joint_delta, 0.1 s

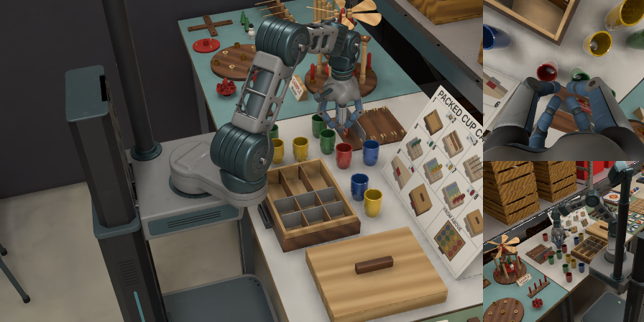R joints 54 -91 31 90 0 59 -36, 500 123 125, -1 0 -100, 28 96 0, 21, tips 0 -20 158, 20 0 158, 0 20 158, -20 0 158. Torso joints 589. Base. Camera -40 -1197 1142, 14 77 -63, 97 -24 -7

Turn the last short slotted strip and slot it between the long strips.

R441550539437499524609501t500500500i500500500m500500500r500500500 B500500500
